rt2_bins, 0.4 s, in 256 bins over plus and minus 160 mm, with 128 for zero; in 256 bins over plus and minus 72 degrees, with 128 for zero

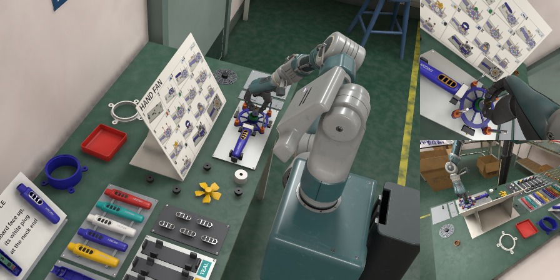R 314 -695 822, -1 0 -100, 100 -1 -1, 18, tips 15 30 124, 24 63 125, 6 62 125, -10 43 56, -22 42 51. Base. Camera 79 574 1963, 21 -66 -72, -94 -35 5

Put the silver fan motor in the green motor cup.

0 132 128 121 132 126 129 246 127 127 128 128 128 128 128 128 128 128 128 128 128 128 128 128 128 128
